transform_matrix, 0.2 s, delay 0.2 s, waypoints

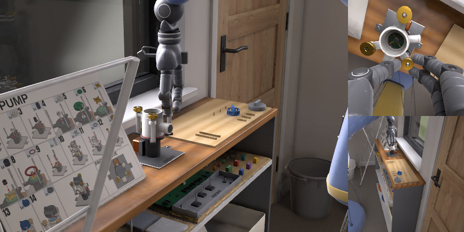R 611 168 1004, 0 -1 -100, 39 -92 0, 18, tips 0 -22 176, 15 21 178, -15 17 179. Camera -175 1274 1427, 54 -78 -32, -82 -57 0
matrix: 0.920 0.391 -0.002 0.611 0.391 -0.920 -0.005 0.168 -0.004 0.004 -1.000 1.004; gripper: 0.018; thumb: 0.000 -0.022 0.176; index: 0.015 0.021 0.178; middle: -0.015 0.017 0.179

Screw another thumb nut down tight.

matrix: 0.921 0.389 -0.002 0.611 0.389 -0.921 -0.004 0.167 -0.004 0.003 -1.000 1.004; gripper: 0.031; thumb: 0.000 -0.027 0.176; index: 0.015 0.026 0.179; middle: -0.015 0.027 0.178
